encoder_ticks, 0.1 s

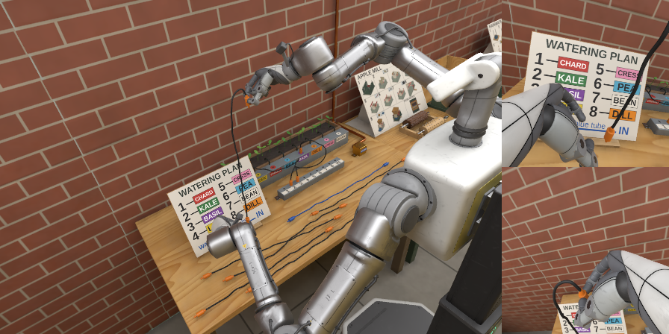R joints 117 21 -67 101 62 -75 146, 528 309 594, 13 75 -65, 98 -21 -5, 2, tips 18 38 122, 19 63 123, 7 48 68, -11 47 60. L joints -10 52 10 120 69 -52 43, 526 423 141, 18 -69 -71, -97 -26 0, 19, tips 16 -26 122, 18 -75 124, 7 -47 80, -11 -43 71. Torso joints 762. Base. Camera -228 740 1003, 70 -38 -60, -55 -83 -12
3383,2284,1280,3199,2750,1190,3708,2,18,38,122,19,63,123,7,48,68,-11,47,60,1929,2638,2161,3415,2839,1461,2538,19,16,-26,122,18,-75,124,7,-47,80,-11,-43,71,762,0,0,2048

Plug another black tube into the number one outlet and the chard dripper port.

3383,2284,1280,3200,2750,1190,3708,0,20,48,118,20,55,119,7,48,68,-11,47,60,1926,2629,2159,3420,2835,1467,2538,19,16,-26,122,17,-75,124,7,-47,80,-11,-43,72,762,0,0,2048
